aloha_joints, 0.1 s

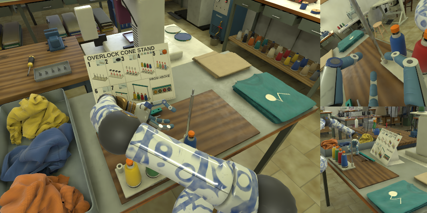R joints -46 70 -46 76 -10 92 -87, 477 -17 147, -44 -82 -35, -35 52 -78, 59, tips 0 -38 146, 32 19 146, -33 19 146. Torso joints 540. Base. Camera 28 261 732, 63 -33 -70, -47 -88 -1
[-0.798, 1.216, -0.805, 1.326, -0.168, 1.614, -1.519, 0.42, 0.000, -0.038, 0.146, 0.032, 0.019, 0.146, -0.033, 0.019, 0.146, 0.540, 0.000, 0.000, 0.000]

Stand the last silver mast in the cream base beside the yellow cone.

[-0.799, 1.144, -0.777, 1.342, -0.131, 1.515, -1.528, 0.42, 0.000, -0.037, 0.146, 0.032, 0.019, 0.146, -0.033, 0.019, 0.146, 0.540, 0.000, 0.000, 0.000]
